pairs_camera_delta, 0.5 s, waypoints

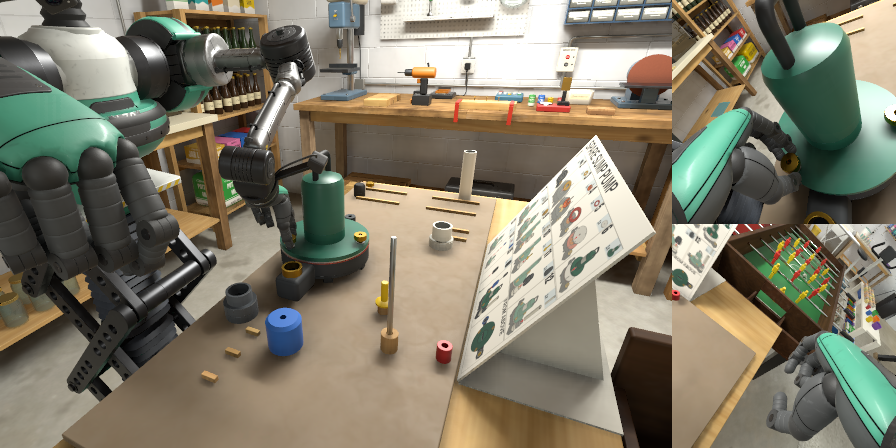R -145 31 241, 3 90 44, 94 13 -32, 14, tips 18 26 107, 17 68 108, 7 43 74, -10 41 66, -22 39 60. L -93 23 739, 17 84 52, 14 50 -86, 21, tips 16 -25 125, 25 -61 126, 6 -62 126, -9 -40 66, -22 -39 59. Base. Camera 1254, -3 -90 -43

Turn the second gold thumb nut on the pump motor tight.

R: position x=+1 y=+1 z=+0 rotation rx=+0.0 ry=+0.0 rz=+0.0 grip=+1 thumb thumb_x=+0 thumb_y=+0 thumb_z=+0 index index_x=+0 index_y=+0 index_z=+0 middle middle_x=+0 middle_y=+0 middle_z=-1 ring ring_x=+0 ring_y=+0 ring_z=+0 little little_x=+0 little_y=+0 little_z=+0 | L: position x=+0 y=+1 z=-1 rotation rx=-1.7 ry=-52.6 rz=-25.3 grip=-17 thumb thumb_x=-1 thumb_y=-7 thumb_z=-1 index index_x=-1 index_y=+3 index_z=-1 middle middle_x=+0 middle_y=+5 middle_z=-1 ring ring_x=+0 ring_y=+0 ring_z=+0 little little_x=+0 little_y=+0 little_z=+0 | base forward=+0 left=+0 turn_left=+0.0
